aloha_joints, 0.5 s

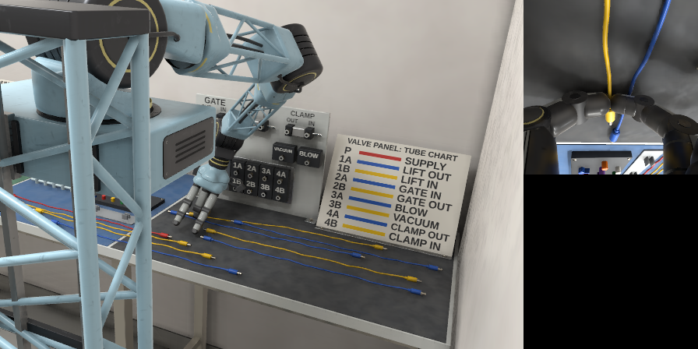R joints 16 95 52 68 -59 48 -149, 780 223 856, -12 25 -96, -99 -13 9, 0, tips 0 -13 158, 30 123 159, 0 9 161, -30 123 159. Torso joints 827. Camera -487 -442 1528, 88 33 -34, 37 -93 6
[0.280, 1.664, 0.905, 1.188, -1.038, 0.836, -2.609, 0.00, 0.000, -0.013, 0.158, 0.030, 0.123, 0.159, 0.000, 0.009, 0.161, -0.030, 0.123, 0.159, 0.827]

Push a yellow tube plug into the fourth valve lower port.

[0.283, 1.654, 0.905, 1.199, -1.034, 0.840, -2.606, 0.00, 0.000, 0.003, 0.148, 0.030, 0.110, 0.168, 0.000, -0.017, 0.143, -0.030, 0.110, 0.169, 0.827]
